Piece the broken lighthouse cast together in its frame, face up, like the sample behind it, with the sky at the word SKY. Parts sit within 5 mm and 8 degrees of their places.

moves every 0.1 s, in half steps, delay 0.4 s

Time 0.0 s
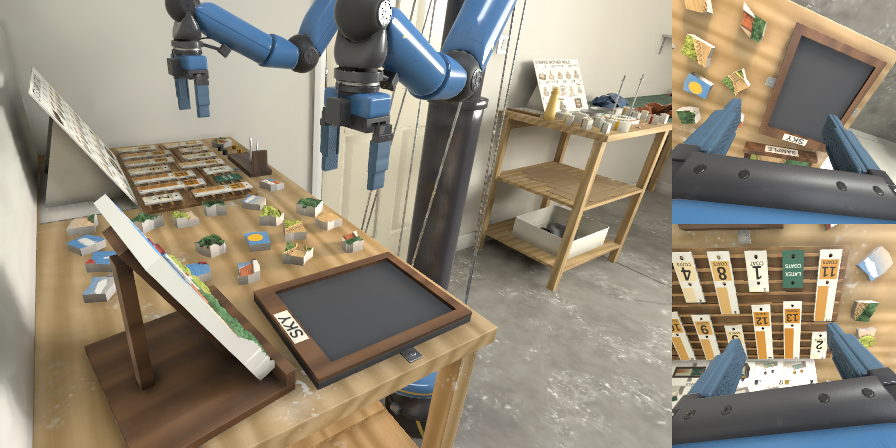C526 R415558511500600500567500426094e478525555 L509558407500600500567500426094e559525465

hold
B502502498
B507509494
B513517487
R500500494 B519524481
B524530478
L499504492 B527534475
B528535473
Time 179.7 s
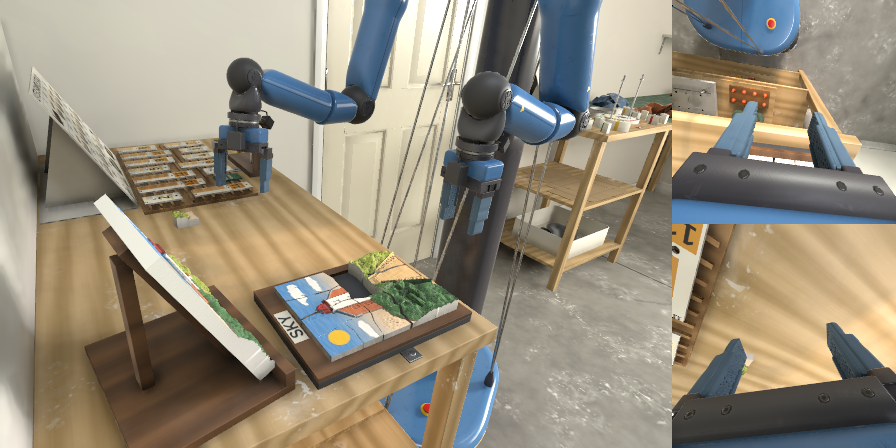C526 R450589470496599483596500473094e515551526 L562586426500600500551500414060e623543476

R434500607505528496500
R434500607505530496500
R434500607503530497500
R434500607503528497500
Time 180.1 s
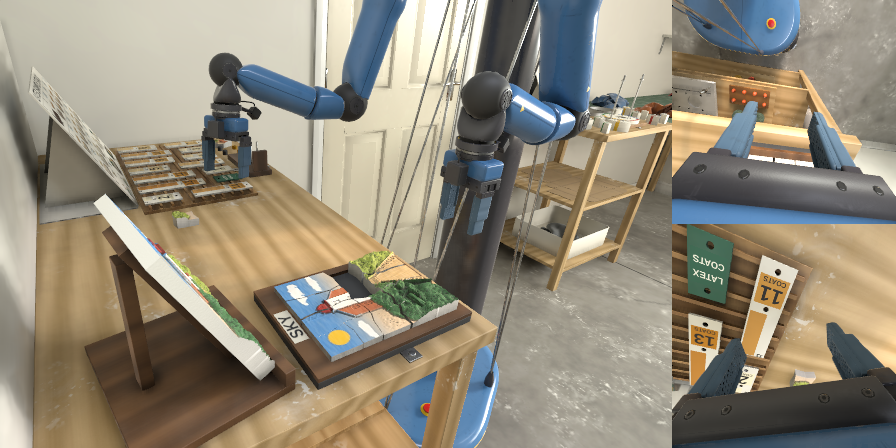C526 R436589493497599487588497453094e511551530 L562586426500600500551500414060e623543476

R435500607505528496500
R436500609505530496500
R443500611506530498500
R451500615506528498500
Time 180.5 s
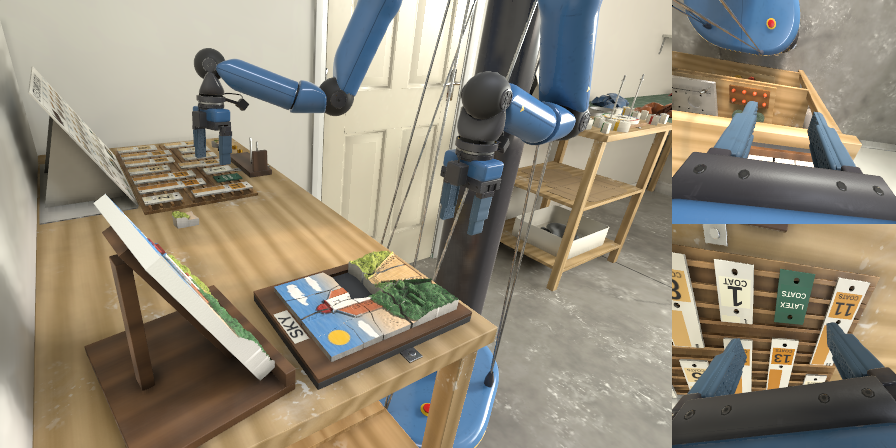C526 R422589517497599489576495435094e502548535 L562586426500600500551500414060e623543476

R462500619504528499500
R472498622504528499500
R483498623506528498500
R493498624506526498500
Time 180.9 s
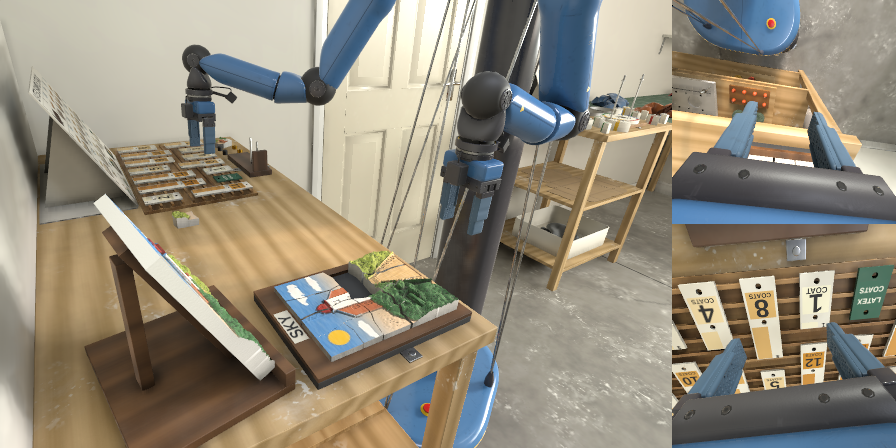C526 R409589540498600493560495420094e490543541 L562586426500600500551500414060e623543476

R500500624504526499500
R504500623504526499500
R507498615504524499500
R506498605504522499500
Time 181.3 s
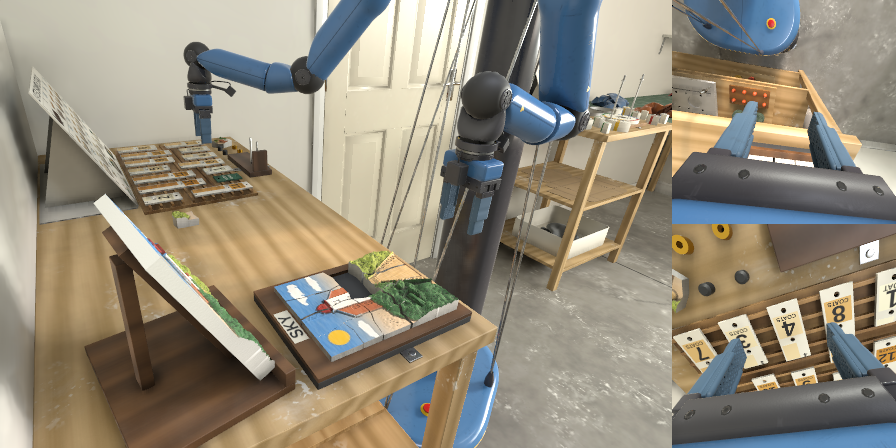C526 R403589567499600496541497409094e482538551 L562586426500600500551500414060e623543476

R505500580504516499500
R503500554504510501500
R502498525
R502498506500502500500
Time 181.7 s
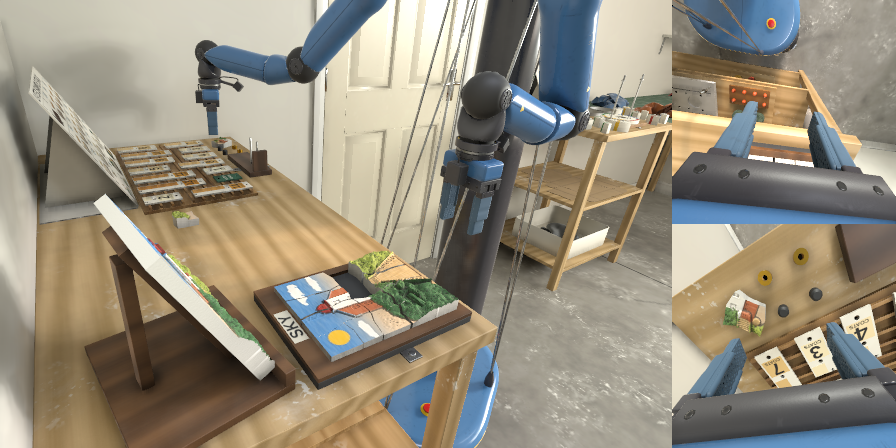C526 R404589593500600498524498403094e478532562 L562586426500600500551500414060e623543476

hold
hold
hold
hold
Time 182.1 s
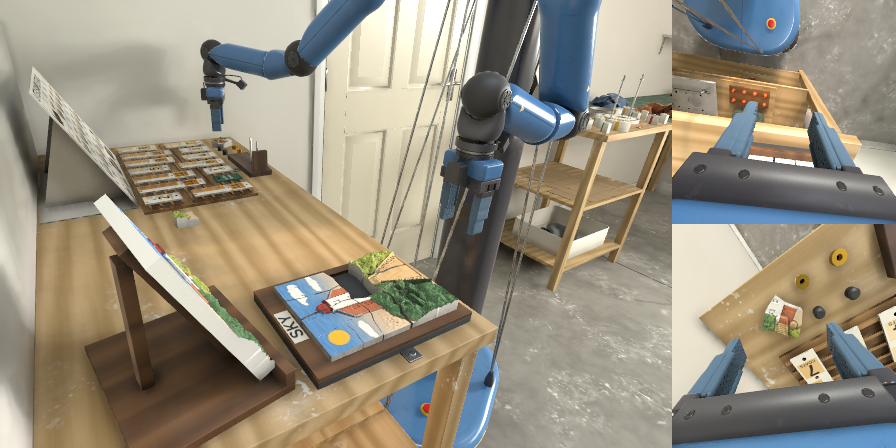C526 R405589603500600500517500401094e477529568 L562586426500600500551500414060e623543476

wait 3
R501504502500512500470
R501510502500526500500
R501514502500542500500
R499516503500552500500
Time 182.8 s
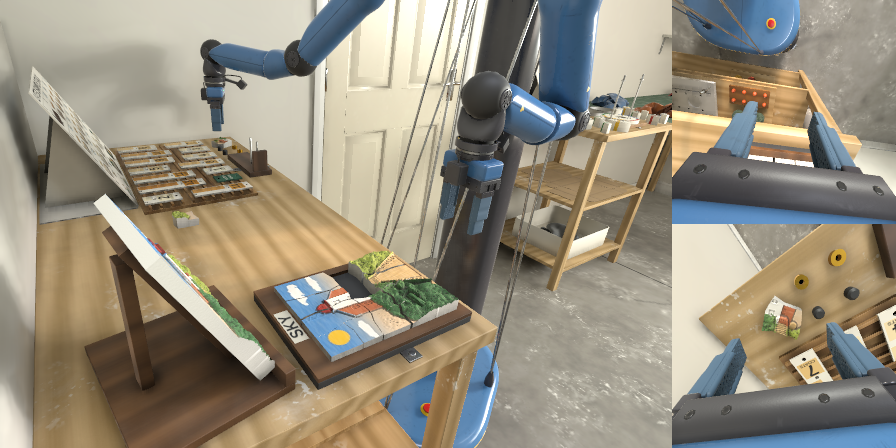C526 R405589603500600500517500401094e477528568 L562586426500600500551500414060e623543476

R499514504500544500500
R501508502500528500500
R500504500500514500500
hold
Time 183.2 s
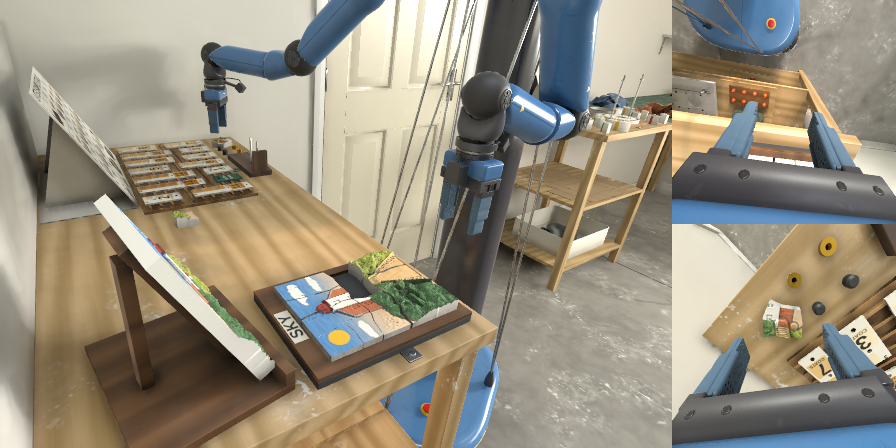C526 R405592604500600500493500400078e476528569 L562586426500600500551500414060e623543476

hold
R500498500504512499493
R502498499510528497500
R502498499516550497500
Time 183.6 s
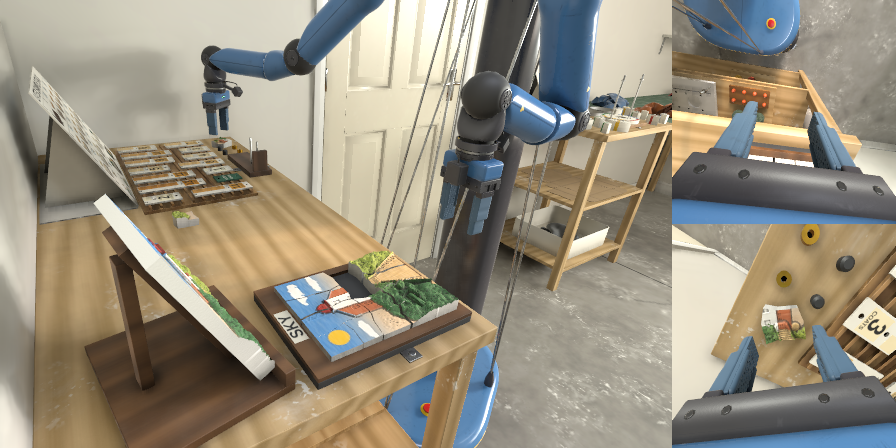C526 R405594604500600500474500403064e476528569 L562586426500600500551500414060e623543476

R504498501523568499500
R504498499525576500500
R504498499527578504500
R502498499530580507500
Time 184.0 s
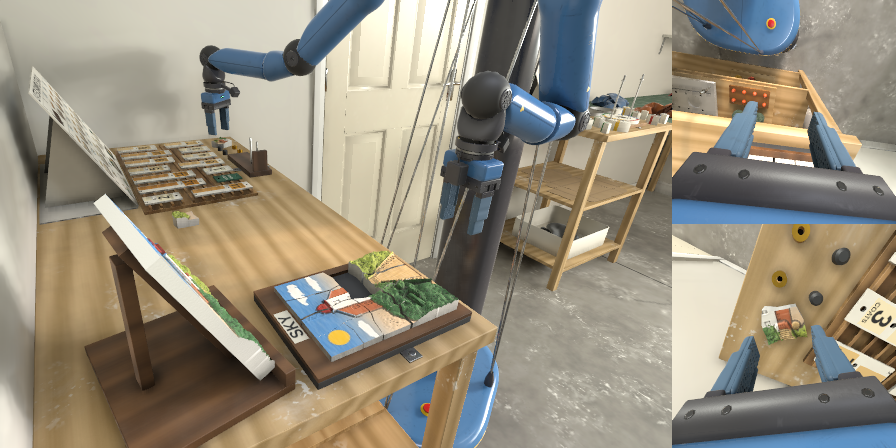C526 R405593604502600504460505409057e476528568 L562586426500600500551500414060e623543476

R504498501530580509500
R503496501531576513500
R502496499533574517500
R504496499531568519500
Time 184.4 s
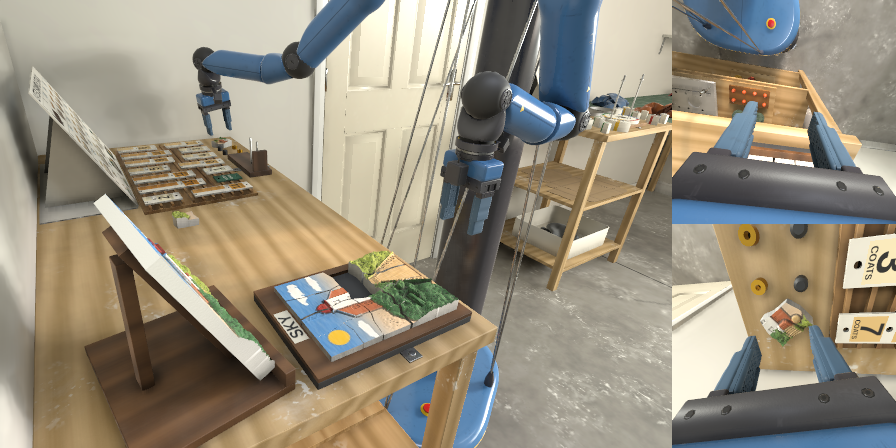C526 R406593604508597521416518448057e476530563 L562586426500600500551500414060e623543476

R504496499529560520500
R504498499522544516500
R502498499514526510500
R500498500508512504500
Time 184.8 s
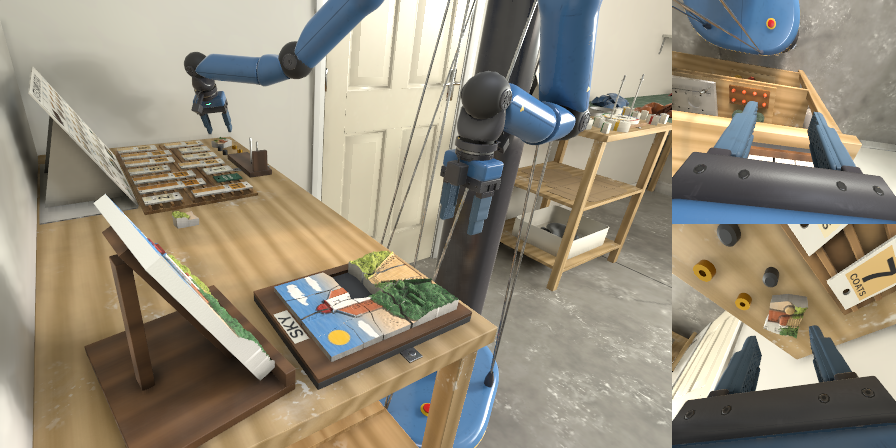C526 R406593604514591538401513506057e474529559 L562586426500600500551500414060e623543476

hold
hold
hold
R502518499
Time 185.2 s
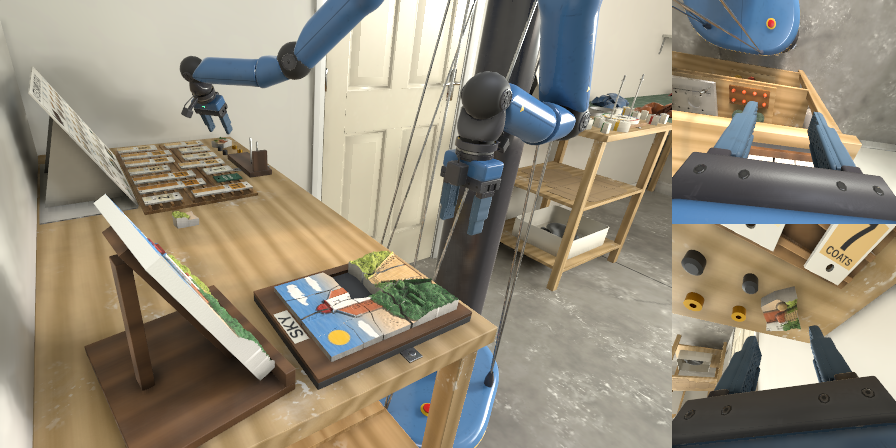C526 R407592604517587546406500535057e473529557 L562586426500600500551500414060e623543476

R502534499
R500540500
R498536501
R500526500
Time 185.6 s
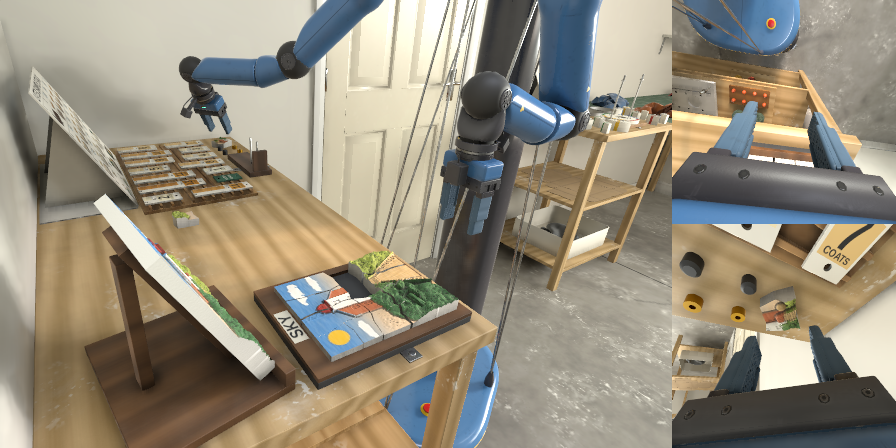C526 R406592604517587547407500536057e473529556 L562586426500600500551500414060e623543476

R500514500498500501460
R500506500498500501460
R500500500500500500460
hold
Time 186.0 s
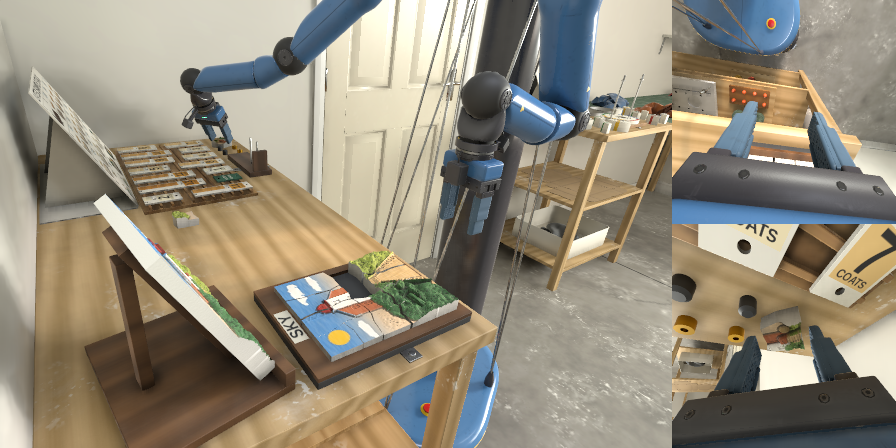C526 R407601604518587547407500536057e470527557 L562586426500600500551500414060e623543476

hold
R500500500500500500460
R500498500500500500490
R500478500500500500490
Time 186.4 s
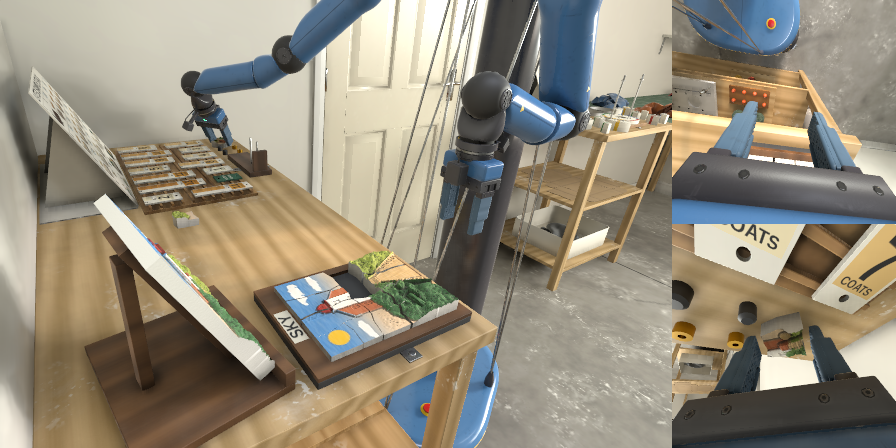C526 R407602604518587546407500536051e469526557 L562586426500600500551500414060e623543476

R498454494500498500490
R493440464494490496500
R486442431490480488500
R480462404486470483500
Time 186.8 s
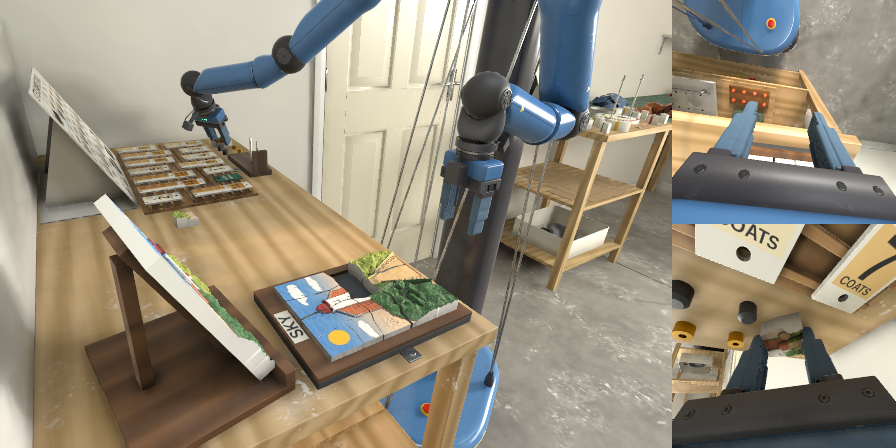C526 R407601604518587546407500536041e469526557 L562586426500600500551500414060e623543476

R474488386483464480500
R472500381481462479500
R472500381479460481500
R476500380480458483500
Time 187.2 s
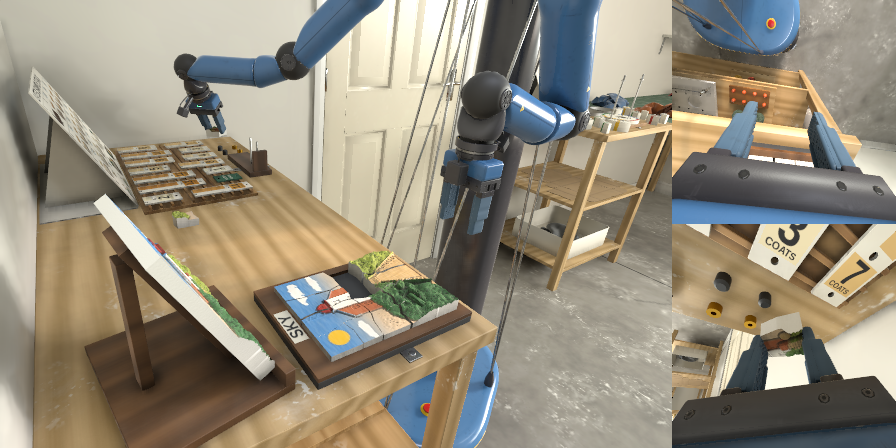C526 R404590594517588544403507525041e472529554 L562586426500600500551500414060e623543476

R482500380480458483500
R497500379477456482500
R512500379476452483500
R530502383474448483500
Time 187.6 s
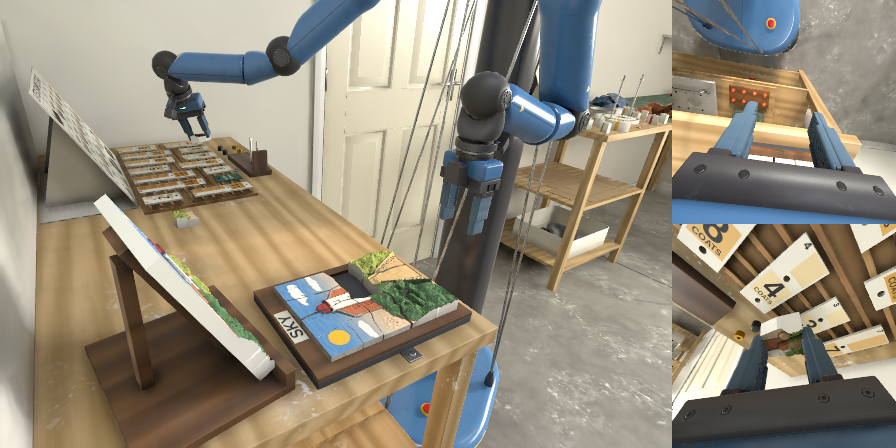C526 R398589567519591536403523493041e467526544 L562586426500600500551500414060e623543476

R544502389474448485500
R559500395474448485500
R571500400475446487500
R576502404474446490500
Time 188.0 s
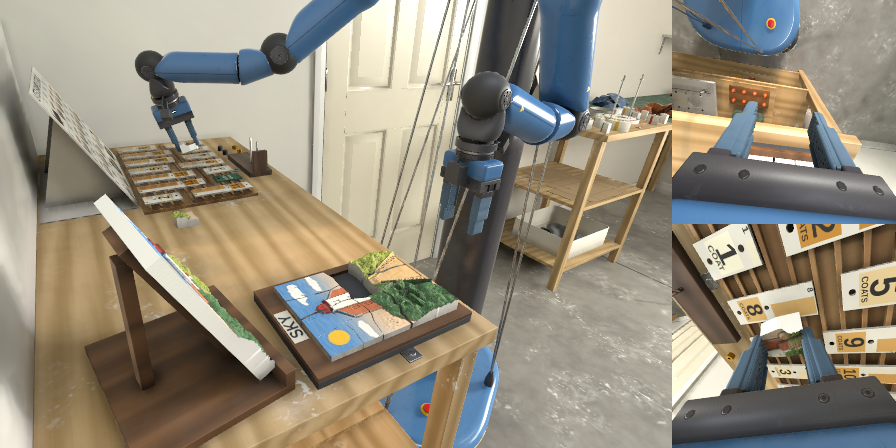C526 R399589541519594528416530456041e466524534 L562586426500600500551500414060e623543476

R579502405472446492500
R576502404474446498500
R575502405473446500500
R576502404473444500500
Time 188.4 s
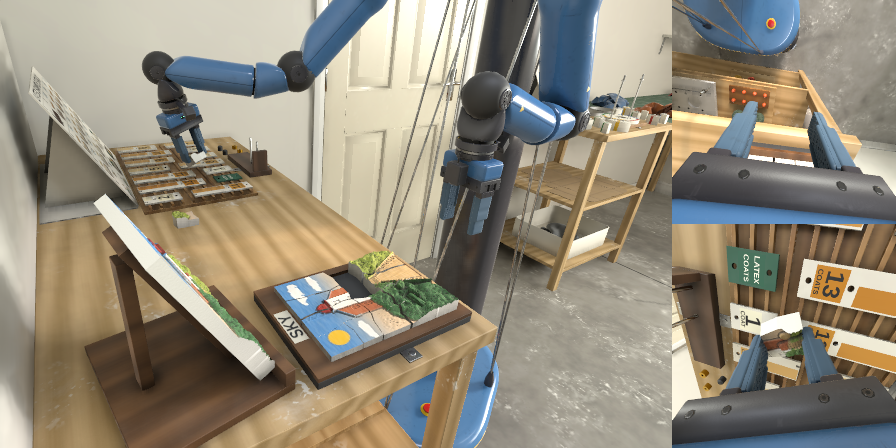C526 R412590518519597518445525421041e477533527 L562586426500600500551500414060e623543476

R577500406474444498500
R577500406475446495500
R576500404477446495500
R577502406478444497500
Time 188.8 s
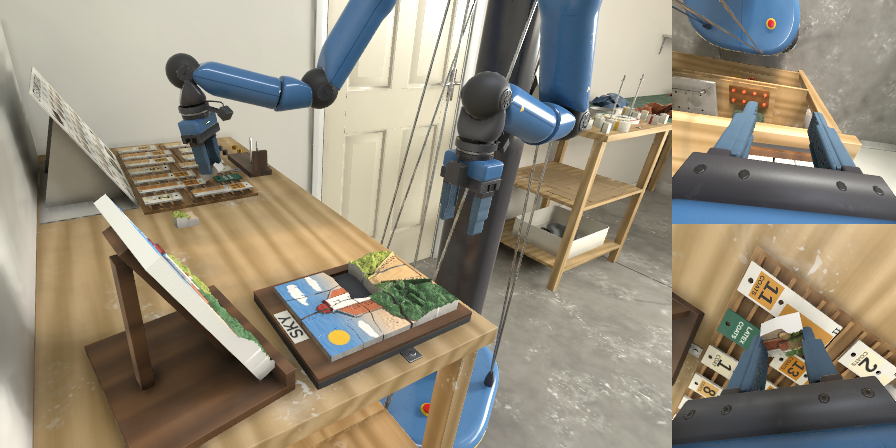C526 R429590496516599505483508402041e491542524 L562586426500600500551500414060e623543476

R577500406478444497500
R578500404477446499500
R576500404475446502500
R576500404474446504500
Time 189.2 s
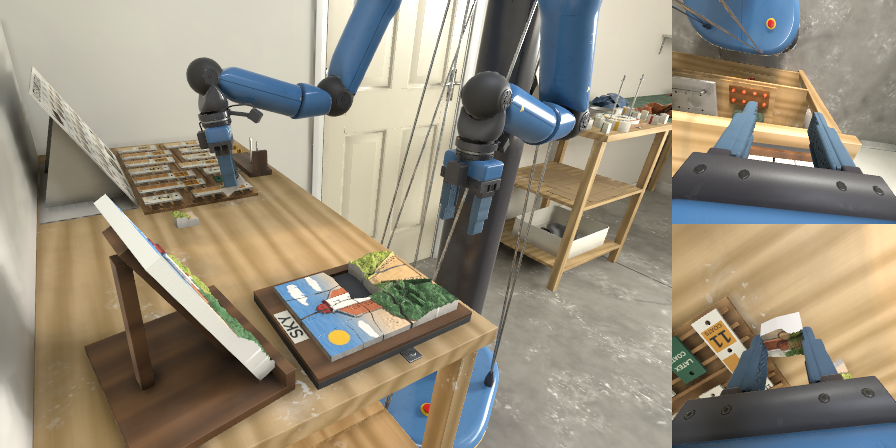C526 R446590475518598495525491404041e501546521 L562586426500600500551500414060e623543476

R576498404473446507500
R575498405471448509500
R575500405472448511500
R576500404472448511500
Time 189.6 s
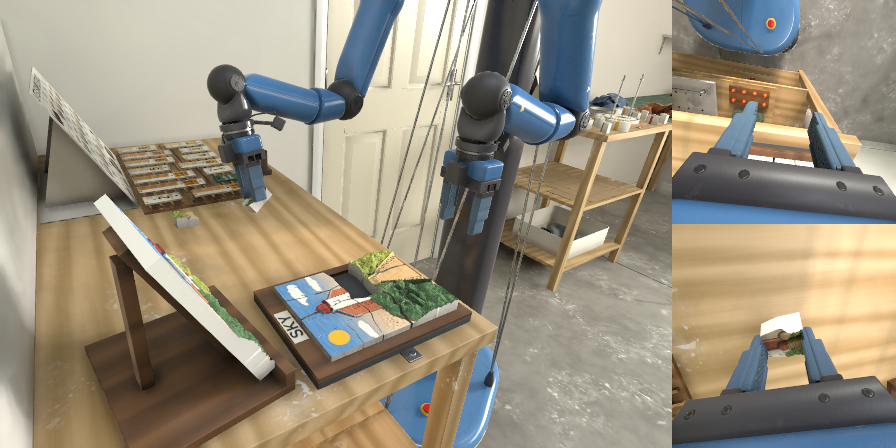C526 R463590455522597487563476426041e507547517 L562586426500600500551500414060e623543476

R576498404473448513500
R575498405471448515500
R574498403472448517500
R574498403472448517500
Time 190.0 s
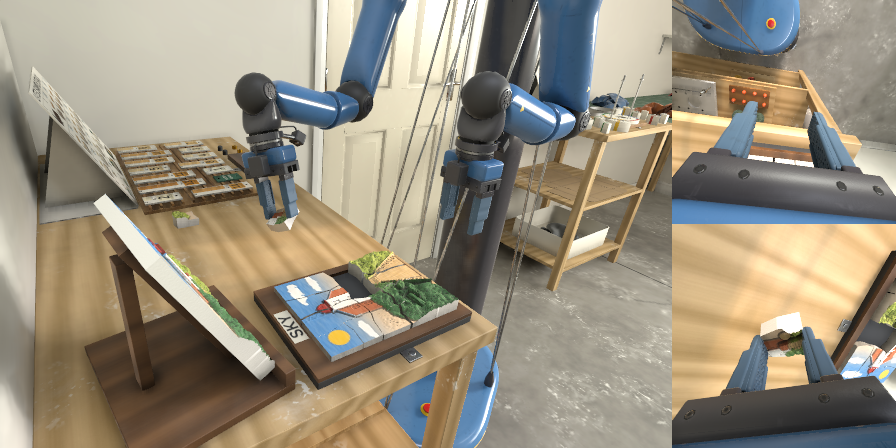C526 R480591434522595477588470463041e512547512 L562586426500600500551500414060e623543476

R574498403473450519500
R570498410473454519500
R564498419474458519500
R548498439481470514500
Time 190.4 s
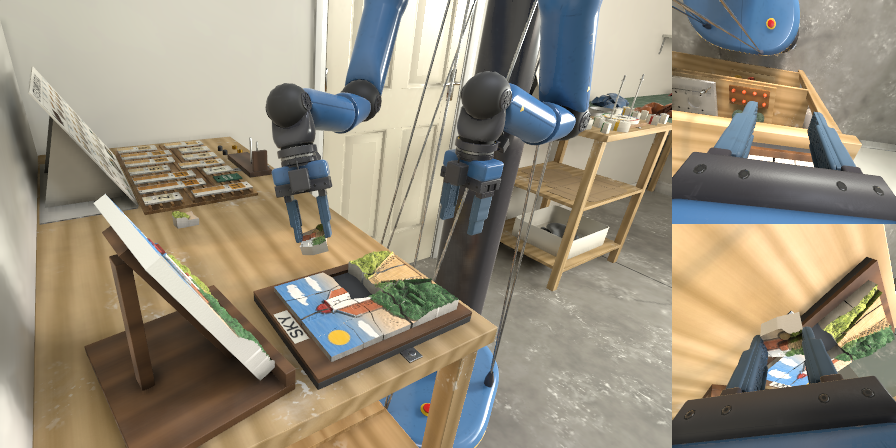C526 R497590413523592467597478506041e516545505 L562586426500600500551500414060e623543476

R529496459488480510500
R512498479493490504500
hold
hold
